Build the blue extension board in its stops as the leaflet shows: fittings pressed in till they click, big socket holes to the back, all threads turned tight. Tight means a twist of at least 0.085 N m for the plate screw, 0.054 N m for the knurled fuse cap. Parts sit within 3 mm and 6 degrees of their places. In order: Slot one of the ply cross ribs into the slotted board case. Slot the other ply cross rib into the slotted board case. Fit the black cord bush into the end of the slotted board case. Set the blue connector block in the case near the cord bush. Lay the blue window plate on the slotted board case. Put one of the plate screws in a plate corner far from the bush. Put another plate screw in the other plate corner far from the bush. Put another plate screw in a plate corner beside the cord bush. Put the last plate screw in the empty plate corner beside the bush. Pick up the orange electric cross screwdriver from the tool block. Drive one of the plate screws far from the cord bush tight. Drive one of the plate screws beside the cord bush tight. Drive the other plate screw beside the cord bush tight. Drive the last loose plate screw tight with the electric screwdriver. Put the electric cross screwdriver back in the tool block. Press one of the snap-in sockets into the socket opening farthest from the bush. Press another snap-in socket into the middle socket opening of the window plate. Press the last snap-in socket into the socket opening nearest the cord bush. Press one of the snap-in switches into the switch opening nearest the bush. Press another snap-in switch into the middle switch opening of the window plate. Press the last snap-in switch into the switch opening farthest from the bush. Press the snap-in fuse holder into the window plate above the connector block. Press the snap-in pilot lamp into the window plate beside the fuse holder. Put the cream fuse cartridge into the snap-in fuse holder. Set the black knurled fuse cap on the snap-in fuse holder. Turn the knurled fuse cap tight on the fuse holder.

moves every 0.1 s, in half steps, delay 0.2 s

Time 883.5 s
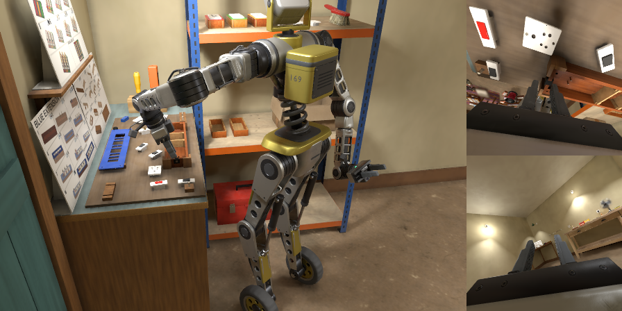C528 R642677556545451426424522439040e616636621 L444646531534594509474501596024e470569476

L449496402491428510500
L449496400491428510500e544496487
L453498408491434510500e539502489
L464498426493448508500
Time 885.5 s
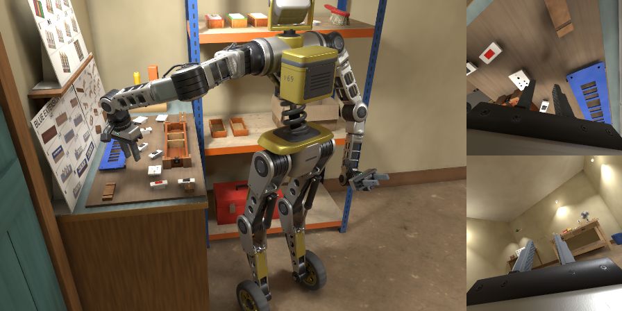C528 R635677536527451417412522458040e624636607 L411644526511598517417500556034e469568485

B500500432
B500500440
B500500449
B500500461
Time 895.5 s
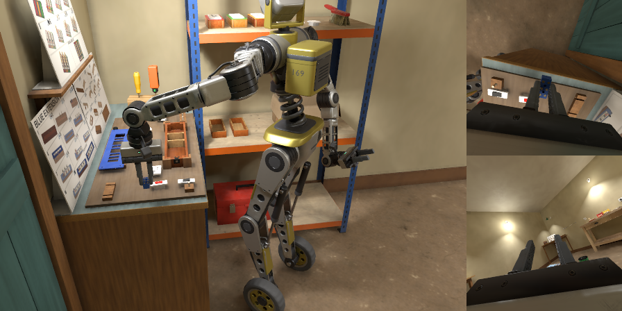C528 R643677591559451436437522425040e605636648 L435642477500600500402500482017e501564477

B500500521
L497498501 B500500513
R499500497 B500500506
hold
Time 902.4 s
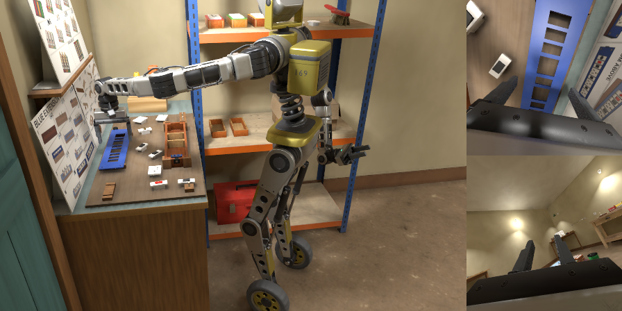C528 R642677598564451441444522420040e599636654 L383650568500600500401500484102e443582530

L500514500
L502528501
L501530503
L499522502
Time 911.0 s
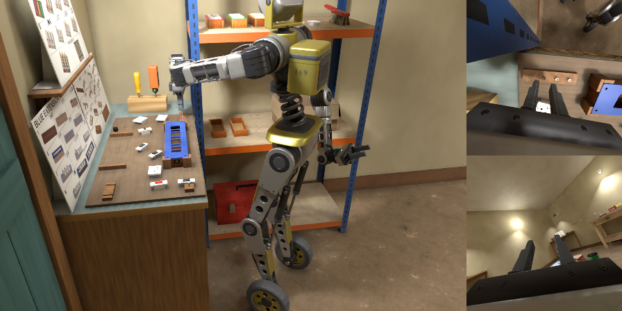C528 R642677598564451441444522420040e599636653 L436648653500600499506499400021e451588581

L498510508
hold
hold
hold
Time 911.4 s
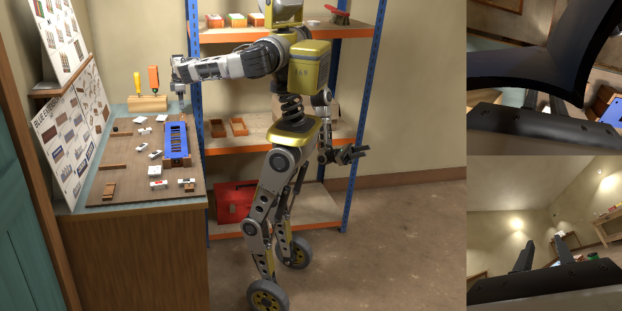C528 R642677598564451441444522420040e599636653 L436650658500600500516500401021e457587590

L500514500
L501528503
L502530501
L500524500
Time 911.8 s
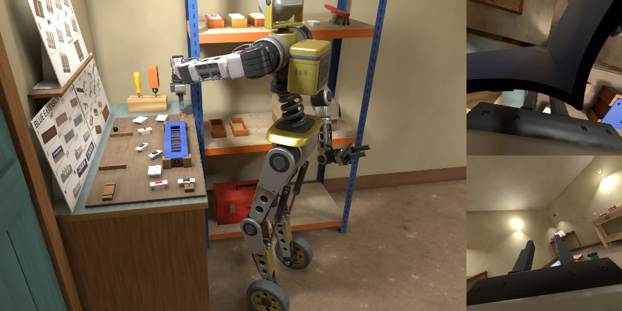C528 R642677598564451441444522420040e599636653 L436652658500600500516500401021e457588590

L498514499
L500506500
L500502500
L500502500500500500479
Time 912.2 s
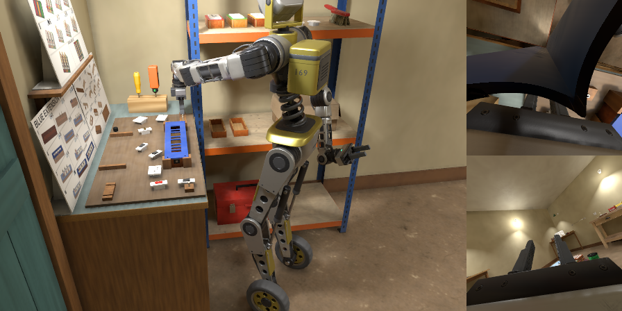C528 R642677598564451441444522420040e599636653 L436656658500600500516500401021e459590591

hold
hold
hold
hold
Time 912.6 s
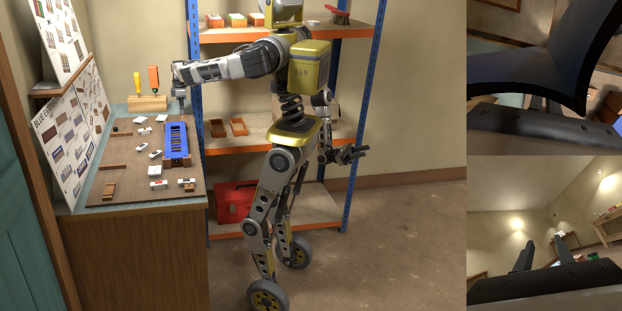C528 R642677598564451441444522420040e599636653 L436656658500600500516500401008e459590591

hold
L500488500
L499476496500498500500
L494464479500488500500
L488460457498478499500
L482468425498462499500
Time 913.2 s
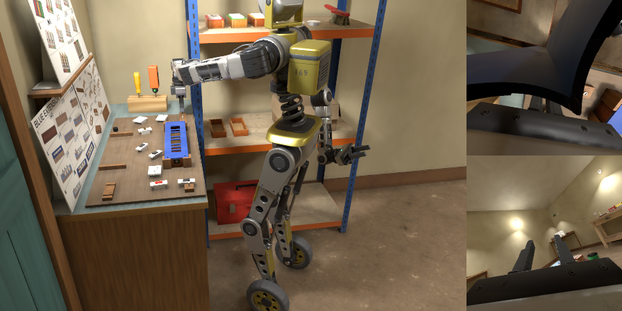C528 R642677598564451441444522420040e599636653 L436653658500600500517500402008e458589590

L477480400500450500500
L474486389501444498500
L474486389499442497500
L475488392498444499500
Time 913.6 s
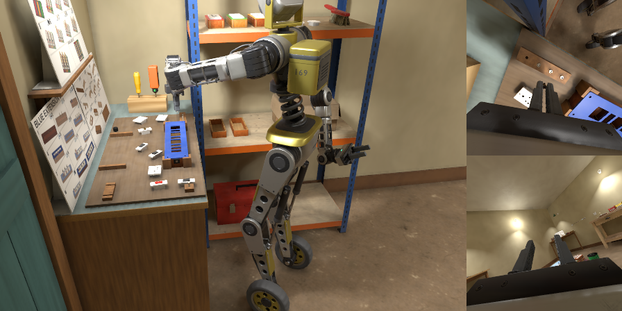C528 R642677598564451441444522420040e599636653 L432647640499600500546501411008e448588573

L477490400498448499500
L483504428501462498500
L490516459501478498500
L495514482
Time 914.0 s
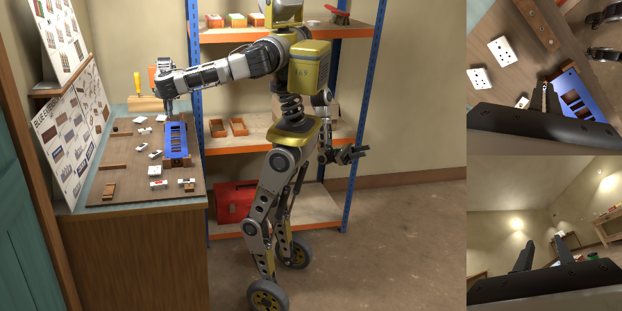C528 R642677598564451441444522420040e599636653 L426644618500600500577500436008e443589550

L499506496
hold
hold
hold
L500502500499500502500
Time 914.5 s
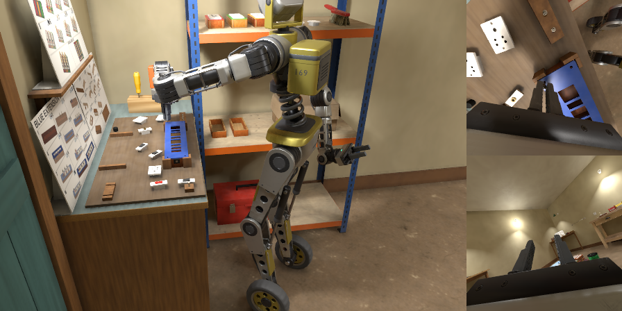C528 R642677598564451441444522420040e599636653 L426647615500600500581500441008e443590545

L502506501
L502510501
L500512500
L500510500
L500506500
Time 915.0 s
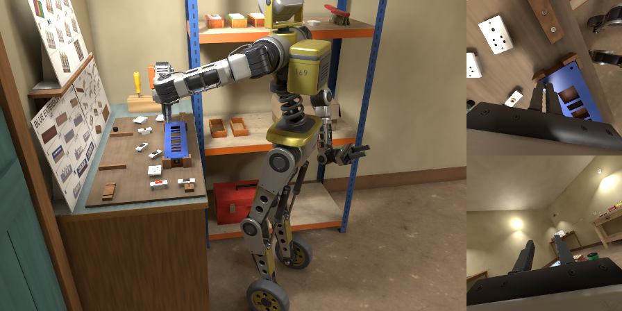C528 R642677598564451441444522420040e599636653 L426648615500600500581500441008e444591545

hold
hold
L500502500500500500511
hold
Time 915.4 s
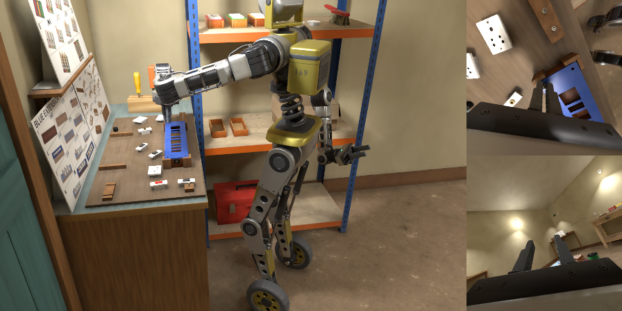C528 R642677598564451441444522420040e599636653 L426649615500600500581500441008e444591545

hold
hold
hold
L500494500
L499486502
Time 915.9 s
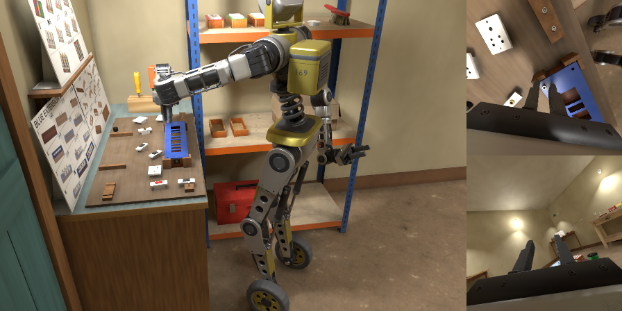C528 R642677598564451441444522420040e599636653 L426649615500600500581500441019e444591545

L505478518
L511472537e496484532
L519484560e500488554
L524500579500498500503
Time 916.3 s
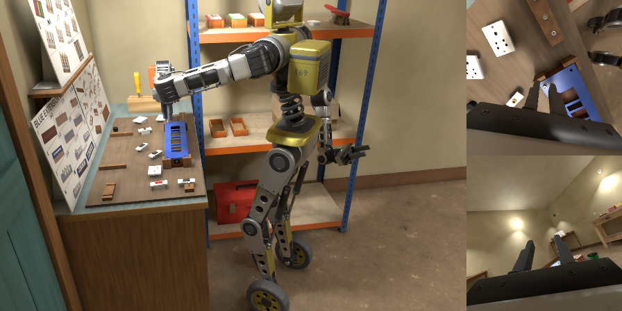C528 R642677598564451441444522420040e599636653 L427646617500600500581500441019e443590546

L529510587
L527512588
L526512586
L525510581
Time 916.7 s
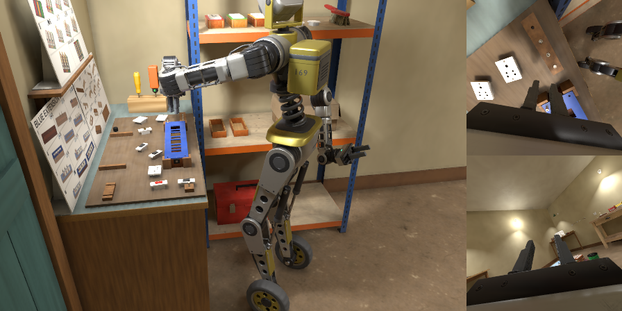C528 R642677598564451441444522420040e599636653 L432646634500600500581500442022e445589561

L520512563
L513518540
L505514518
L501506504
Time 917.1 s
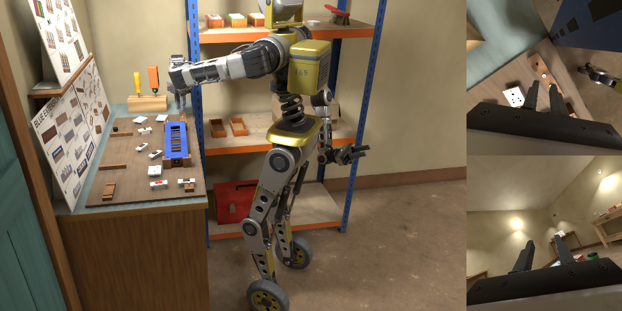C528 R642677598564451441444522420040e599636653 L437648650500600500581500442022e451589578

hold
hold
L500516500
L502530501
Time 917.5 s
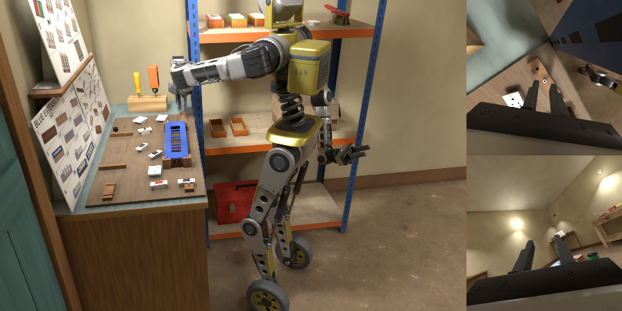C528 R642677598564451441444522420040e599636653 L437650651500600500581500442022e452590581

L502530501
L500522500
L499514502
L500508500
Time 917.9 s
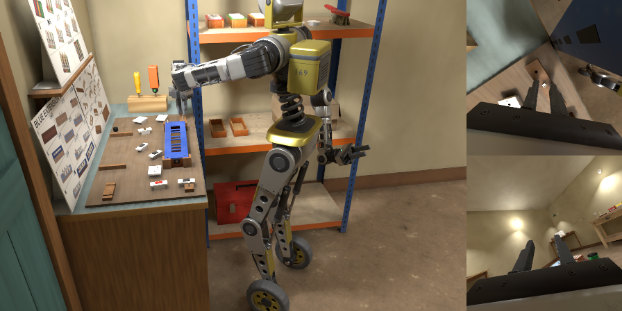C528 R642677598564451441444522420040e599636653 L437655651500600500581500442022e453592581

hold
hold
hold
L500500500500500500478
hold
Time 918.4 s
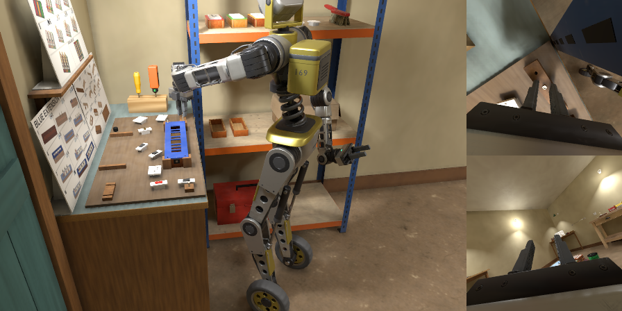C528 R642677598564451441444522420040e599636653 L437656651500600500581500442022e454593581

hold
hold
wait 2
L500488500
L501474496
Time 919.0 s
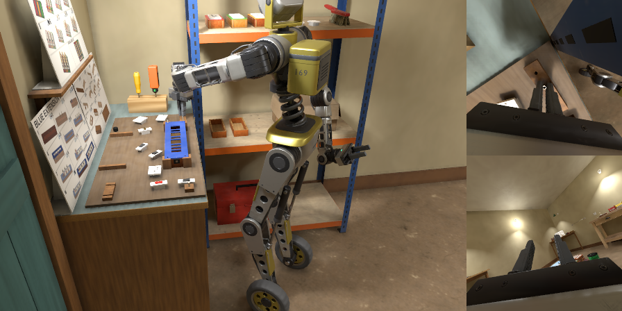C528 R642677598564451441444522420040e599636653 L437656651500600500581500442008e454593581

L505462472
L507456444
L508464414
L510474401499502497500
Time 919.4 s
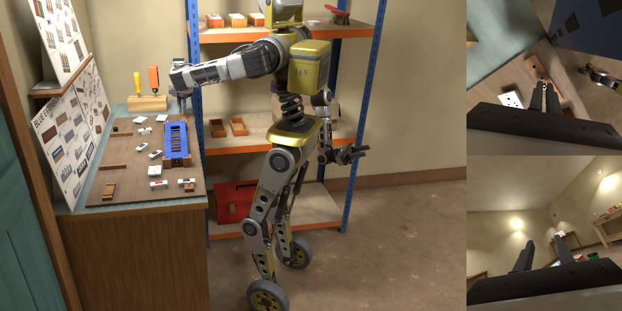C528 R642677598564451441444522420040e599636653 L438650647499600500581501441008e451591578

L512482395
L513486399
L511502424
L506516454
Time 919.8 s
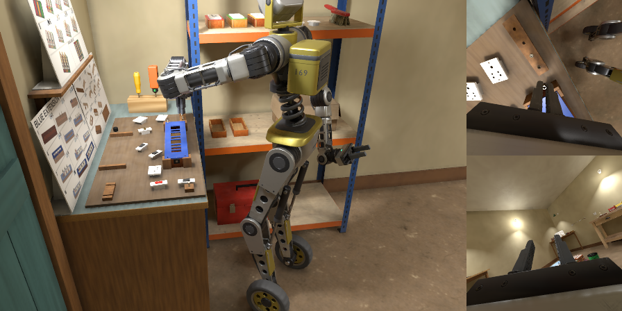C528 R642677598564451441444522420040e599636653 L440645626500600500581500441008e444590557

L502516480
hold
hold
L499502502
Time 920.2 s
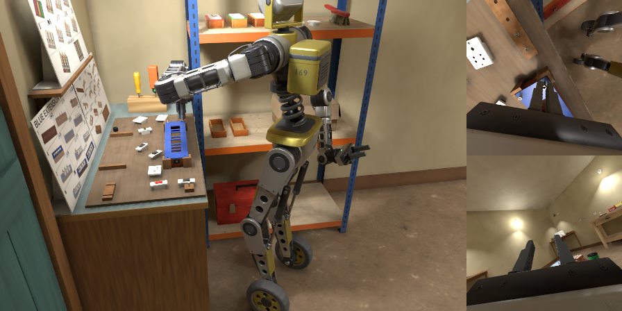C528 R642677598564451441444522420040e599636653 L441647617500600500581500441008e444591545

L500504500499500502500
L500506500499500504500
L502508501499500504500
L500510500
L500512500
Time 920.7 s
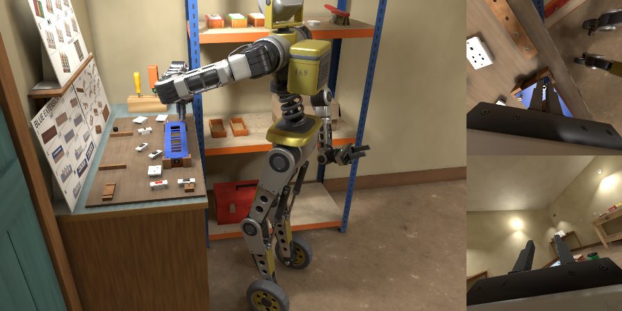C528 R642677598564451441444522420040e599636653 L441648617498600499581501441008e444591545

hold
hold
hold
L500504500500500500511
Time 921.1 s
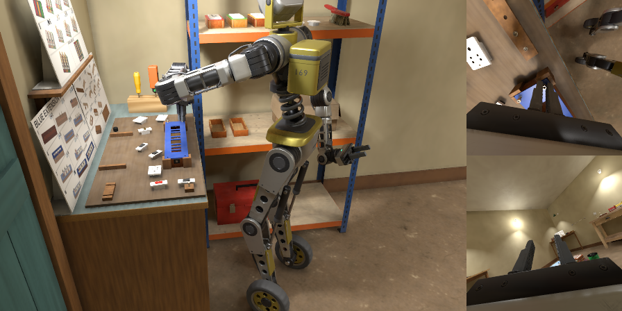C528 R642677598564451441444522420040e599636653 L441649617498600499581501441008e444592546

hold
hold
hold
L500496500
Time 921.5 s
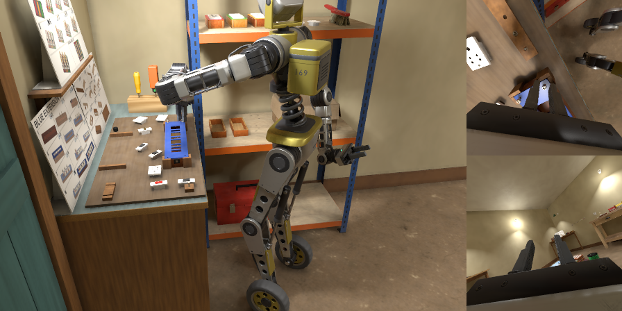C528 R642677598564451441444522420040e599636653 L441649617498600499581501441019e444592546

L500488500
L500480508
L497474529
L494480553
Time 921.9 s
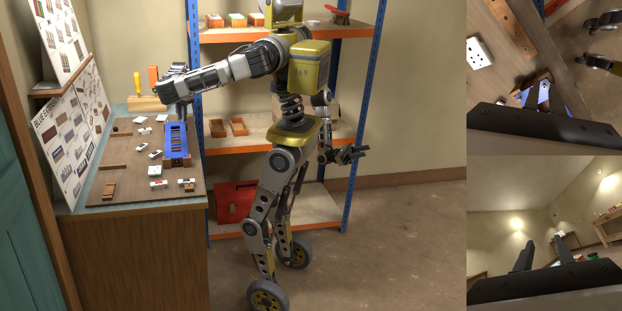C528 R642677598564451441444522420040e599636653 L441648617498600499581501441019e444592546

L492496573501500498500
L491510583501498496503
L490514585
L492516571502500501500
